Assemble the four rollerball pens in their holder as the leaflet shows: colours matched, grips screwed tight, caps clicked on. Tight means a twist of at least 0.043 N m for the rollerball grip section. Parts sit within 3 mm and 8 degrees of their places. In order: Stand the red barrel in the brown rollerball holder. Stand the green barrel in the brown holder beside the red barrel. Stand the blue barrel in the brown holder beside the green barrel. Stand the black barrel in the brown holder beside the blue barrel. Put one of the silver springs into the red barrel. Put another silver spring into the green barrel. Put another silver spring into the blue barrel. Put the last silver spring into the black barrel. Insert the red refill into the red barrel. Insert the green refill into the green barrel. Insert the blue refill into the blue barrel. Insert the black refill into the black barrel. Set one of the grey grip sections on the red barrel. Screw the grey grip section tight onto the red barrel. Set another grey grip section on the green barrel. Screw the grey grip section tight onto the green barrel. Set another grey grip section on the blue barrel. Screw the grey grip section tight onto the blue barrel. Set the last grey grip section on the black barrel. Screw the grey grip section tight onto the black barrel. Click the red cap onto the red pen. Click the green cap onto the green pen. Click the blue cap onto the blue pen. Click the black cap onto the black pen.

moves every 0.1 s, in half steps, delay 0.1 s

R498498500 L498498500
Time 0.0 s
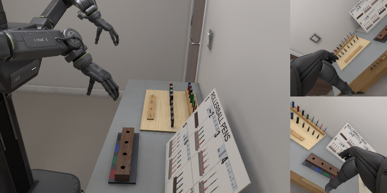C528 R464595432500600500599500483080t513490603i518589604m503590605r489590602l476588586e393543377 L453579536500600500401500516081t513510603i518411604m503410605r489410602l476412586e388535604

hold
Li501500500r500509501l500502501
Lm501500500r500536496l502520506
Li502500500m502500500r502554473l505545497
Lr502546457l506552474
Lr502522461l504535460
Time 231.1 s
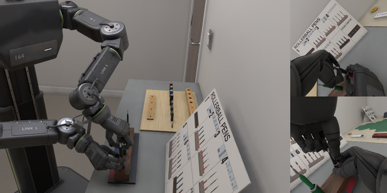C528 R481638398580553528533500405007t513529604i520548605m504550605r491536547l482535543e370598383 L481626398507600502402507520001t513469590i515450593m506462558r492466553l483466547e470556471

Li502514493
hold
Lt497499500i505503499
Rt500515494 Lt496502500i502499499
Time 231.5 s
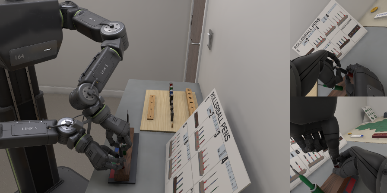C528 R481638398580553528533500405007t513529604i520548605m504550605r491536547l482535543e370598383 L481626398507600502402507520000t510468590i522452593m506462558r492466553l483466547e470556471

Lt497504500i502497499
Lt499504500i501496500
Lt503504500i497496500
Lt507503500i493496500
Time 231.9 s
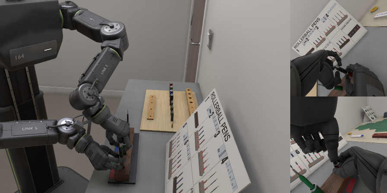C528 R481638398580553528533500405007t513529604i520548605m504550605r491536547l482535543e370598383 L481626398507600502402507520004t508472590i522449592m506462558r492466553l483466547e470556471

Lt508502500i492498500
Lt506500500i495501500
Lt503494498i499507498
Lt502488496i502513496
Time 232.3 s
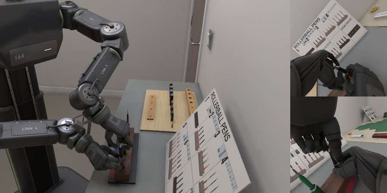C528 R481638398580553528533500405007t513529604i520548605m504550605r491536547l482535543e370598383 L481626398507600502402507520006t515473590i515447592m506462558r492466553l483466547e470556471

Lt501486495i502514495
Lt499489496i502512495
Lt498489495i501512494
Li502513493
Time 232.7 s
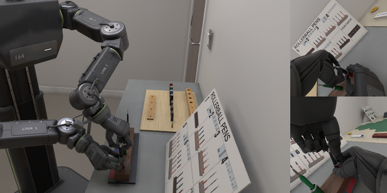C528 R481638398580553528533500405007t513529604i520548605m504550605r491536547l482535543e370598383 L481626398507600502402507520000t514469590i518451593m506462558r492466553l483466547e471556471

Lt500489494i499512493
Li503513492
Lt501488494
hold
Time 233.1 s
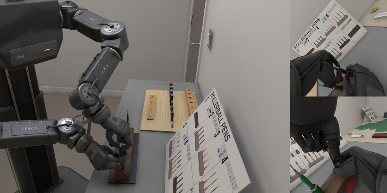C528 R481638398580553528533500405007t513529604i520548605m504550605r491536547l482535543e370598383 L481626398507600502402507520000t512469590i516450593m506462558r492466553l483466547e470556471

hold
Lt502487493
Lt502492496i503509495
Lt498499499i504502498
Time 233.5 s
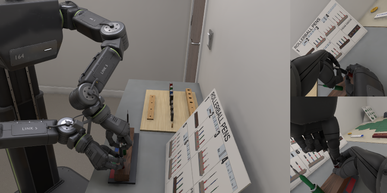C528 R481638398580553528533500405007t513529604i520548605m504550605r491536547l482535543e370598383 L481626398507600502402507520000t512469590i516450593m506462558r492466553l483466547e470556471

Lt495504500i505498499
Lt496504500i502497500
Lt500504500i500496500
Ri498490496 Lt504503500i496497500
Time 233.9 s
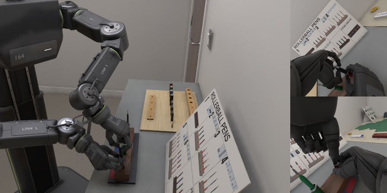C528 R481638398580553528533500405007t513529604i520548605m504550605r491536547l482535543e370598383 L481626398507600502402507520004t508472590i521449592m506462558r492466553l483466547e470556471

Lt506502500i495498500
Lt499500500i501500500
Lt500500501i499500500m500501502r500500501
Lt501501501i497500500m500501504r500500502l500501502
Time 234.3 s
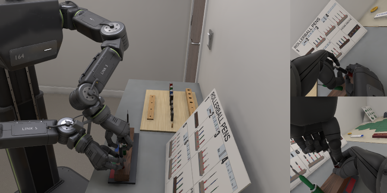C528 R481638398580553528533500405007t513529604i521547605m504550605r491536547l482535543e370598383 L481626398507600502402507520007t512474590i519446592m506462558r492466553l483466547e470556471

hold
L498498502500486500500t503502500i498499499e487496487
L498502502498460500500i499499499r500500501l500500501e462478458
L498502502498434500500e430464430
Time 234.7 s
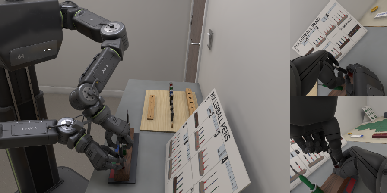C528 R482638398580553528533500405007t513529604i521547605m504550605r491536547l482535543e370598383 L481627398507600502401506516008t514475590i515446592m506463562r492466555l482467549e468555469

L496500502496418498500e408464419
L496494500496426496500t500499500i500501500e408478431
L496490500496454496500
L498492500498480498500t500495500i501504500
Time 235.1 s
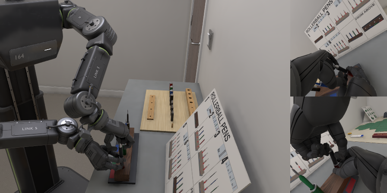C528 R481638398580553528533500405007t513529604i521547605m504550605r491536547l482535543e370598383 L481627398506600503404507472008t515475590i515446591m506463562r492466555l482467550e455550458

Li501505500
hold
L498498504i500505500
Lt500501500i500499500
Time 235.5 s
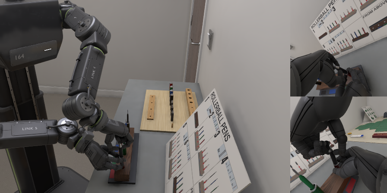C528 R481638398580553528533500405007t513529604i521547605m504550605r491536547l482535543e370598383 L481627398507600503406507468002t515472591i515450592m506463562r492466555l482467550e454550457

Lt500498498i501506497r500500499
Ri497489495m501492497 Lt501490494i502512493m500500497r500500497l500500498
Lt502485490i503517489
Lt502486492l501500498
Lt502484491i504517489m500500497r500500498l501500498
Lr500500498
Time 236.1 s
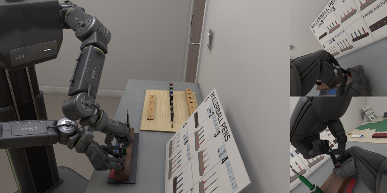C528 R481638398580553528533500405007t513529604i520547605m506550605r491536547l482535543e370598383 L481627398507600503406507468001t515471589i516451591m506463559r492466553l482467548e454550457

Lm500500497r500500498l500500498
Lm500500497r500500498l500500498
hold
L496498504500508500500m500500498r500500498l500499498
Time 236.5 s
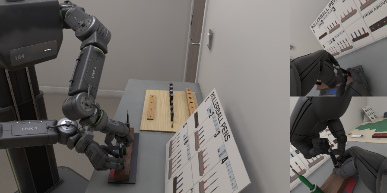C528 R481638398580553528533500405007t513529604i520547605m506550605r491536547l482535543e370598383 L481627398507600503406507468001t515470590i515451591m506463555r492466550l482467545e454550457

L498498504500526502500e527494517
L498498504502544502500m500499498r500499498e544494528
L498498504502554502500e554500537
L498500504502558502500t501486492i503516490l500499499e554504541
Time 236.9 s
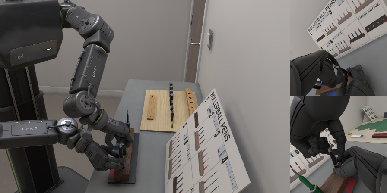C528 R481638398580553528533500405007t513529604i520547605m506550605r491536547l482535543e370598383 L481627398506600503402507484001t516470590i515451592m506463553r492466548l482466544e460548461

L498500504502558504500t501484490i504517488r499499499e555508547
L498500502502558504500e553516551
Rt501516494i497490496m499493497 L500498502502556502500e549520552
L500498502502556502500r500499499
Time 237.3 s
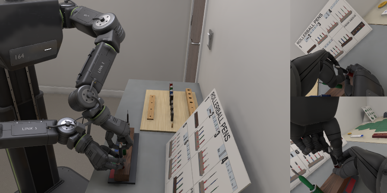C528 R481638397580553528532500405006t513529604i520547605m506550605r491536547l482535543e370598383 L481627398506600503402505519001t517470590i515451592m506462553r491465547l482465543e469549470

L500498502502556502500e536508542
L500498502502558502500
L500500504502558502500
L500498504502558504500e530508542
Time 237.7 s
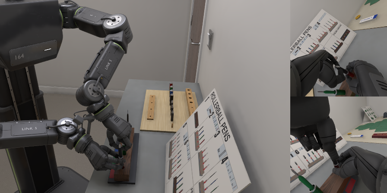C528 R481638397580553528532500405007t514529604i519547605m505550604r491536547l482535543e370598383 L481627398506600503414504551001t517470590i515451592m506462553r491464547l482465543e476550477

L500498502502556504500
L500498502502548502500
L500498502500530502500
R498498502 L498498502500500500500
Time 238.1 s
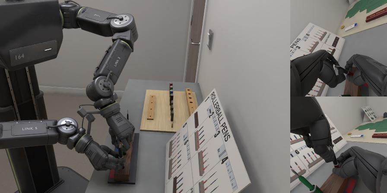C528 R482638397580553527532500405006t514529604i519547605m505550604r491536547l482535543e370598383 L482627398506600503435502576001t518470590i515451592m506462553r491464547l482465543e479550482

R498498502500500500500 Lt498484490i504517488
hold
hold
Rt499516494i499492497
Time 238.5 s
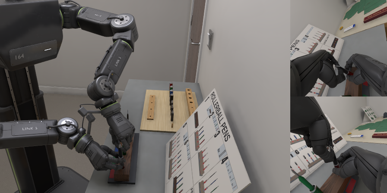C528 R482638397580553527532500405006t514529604i519546605m505549604r491536547l482535543e370598383 L482627398505600503433502574001t517470590i515452592m506462553r491464547l482465543e479551482

Lt499485491
Lt499492496i502509495
R500498504t499515495m500494498 L496496502t501500500i500501500
R502498504t499507498i500496499m500497499 L498494502t500501500i500499500
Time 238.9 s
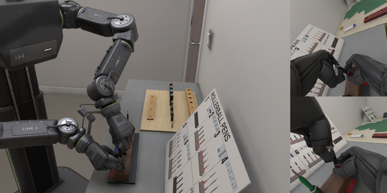C528 R482638397580553527532500405006t513529604i519546605m505550604r491536547l482535543e370598383 L482627398505600503433502574001t517470590i515451592m506462553r491464547l482465543e479551482

R502498504t500499500i500501500m499500500 L498494502t500502500i499498500
Rm500501500 L498486502t500502499i500498499
Rt501498500i500502500m500502500 L498476502t500504500i500497499
R492498500t501498500i500503500m500502500 L500460506t498506500i499494500m500501504r500500501l500502502
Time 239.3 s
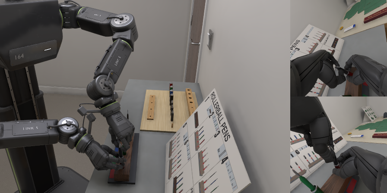C528 R482638398580553527532500405009t513527604i519547605m505551605r491536547l482535543e371598384 L481625398505600503433502574005t517473590i515449592m506462553r491464547l482465543e479550482

R480498495t500497500i500504500m500503500 L505446510t498504500m500502506r500502505l500502505
R461498490500502500500t500494500i500509500m500507500r500499503l500499503e462508498 L511448525t498502500m500501507r500501504e515464525
R449498485500504500500i500509500m500506500e448512497 L524464543i500499500m500500505r500501506l500500502e522468541
R450498495500506500500i501507500r500499506l501498503e454512500 L538486568500498502500t499500501m500500504r500501504l501500501e529480563
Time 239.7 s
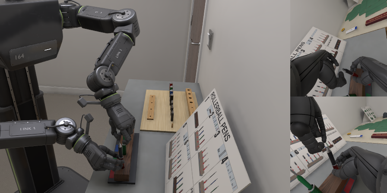C528 R478637396580553527532500405019t513523604i519553605m505556605r491535548l481534544e365599383 L483617400506600502433502574011t515477590i514444592m506464559r492465551l482467547e482544486

R462500510500508500500r500499504l501499503e470512506 L553500587r500501504l501500501e534490580
R480500537500510498500r500500503l501499503e493518518 L561510601498498502500t499500500r500500502l501501502e535496594
R493500562500510498500t499499500r500500502l500500503 L564514607498498502500r500500501l500500501e531498599
R502498574500512500500 L564518609l500500501e525502601
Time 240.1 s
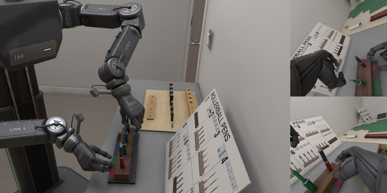C528 R472638399582553523527500404025t513521604i520559605m505558605r491534553l482533548e362602385 L492617415505600502432502573011t515477591i514444592m506464562r492466555l482468549e488542502

R504498574500512500500r500500501 L562520609500498502500l500500501e519506601
R503498560r500500501 L562520607500498502500l500500501e511506598
R502500542500506500500e517520527 L562522607e507504594
R501500524 L562522605500498502500
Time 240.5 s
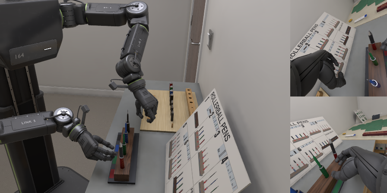C528 R473638410583553518521500402026t512520604i520559605m505558605r491534555l482533550e366607392 L504621434504600501431502573011t514477590i514444592m506464562r492466555l482468549e491543520

R501496512r500499501 L562520605500498502500
L562522605500498504500
L562522605500498502500e488516587
L562520605500496502500
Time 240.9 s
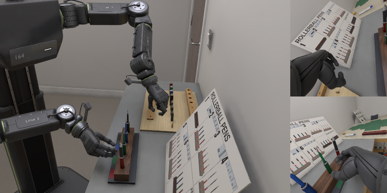C528 R473638413583553517520500402026t512520604i520559605m505558605r491534556l482533550e367607393 L515625452502600501430501572011t514477590i514444592m506464562r492466555l482468550e490545537

L562522605e480520577
L557520601498498502500e479518567
L553520593
L544522576
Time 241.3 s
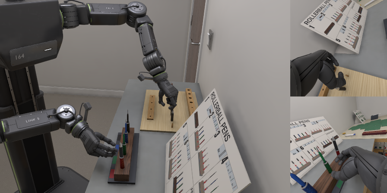C528 R473638413583553517520500402026t512520604i520559605m505558605r491534556l482533550e367607393 L526629470500600500429500571011t514477590i514444592m506464562r492466555l482468550e486548550

L533530556500498500500
L520532535e496520506
L507528518e498522502
L500516506e500518498
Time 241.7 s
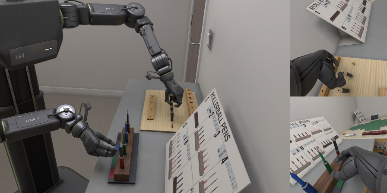C528 R473638413583553517520500402026t512520604i520559605m505558605r491534556l482533550e367607393 L532634480500600500429500570011t514477590i514444592m506464562r492466555l482468550e485550552

L498508500e500510498
hold
hold
hold
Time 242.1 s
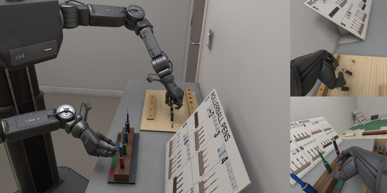C528 R473638413583553517520500402026t512520604i520559605m505558605r491534556l482533550e367607393 L532636480500600500429500570011t514477590i514444592m506464562r492466555l482468550e485552552

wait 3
R496500498 L496498498
hold
hold
R496498498 L496498498
hold
hold
R508498502 L498510498
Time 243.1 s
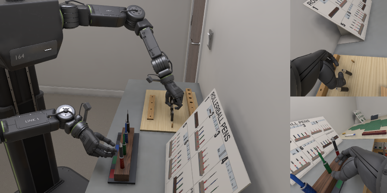C528 R473638412583553517520500402026t512520604i520559605m505558605r491534556l482533550e366607393 L532636480500600500429500570011t514477590i514444592m506464562r492466555l482468550e485552552

R520500503 L498522498
R534500506 L498536498
R540500506 L498542498
R534498508 L498536498
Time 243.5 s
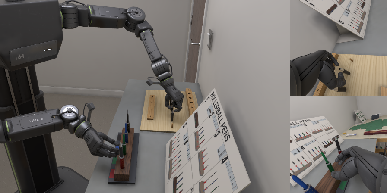C528 R478638413583553517520500402026t512520604i520559605m505558605r491534556l482533550e371608395 L532642480500600500429500570011t514477590i514444592m506464562r492466555l482468550e486555550

R524498505 L498526500500500500500
L496512500
hold
R498498500
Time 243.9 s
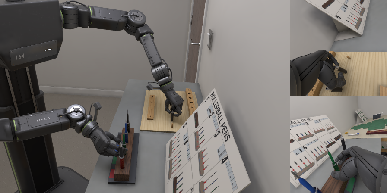C528 R482638414583553517520500402026t512520604i520559605m505558605r491534556l482533550e374608396 L532645480500600500429500570011t514477590i514444592m506464562r492466555l482468550e486557549

Rt500502500i500499500m500498500 Lt500497500i500503500
Rt500505500i500496500m500496500 Lt500495500i500505500
R498498500
Rt500504500m500496500 Li501505500
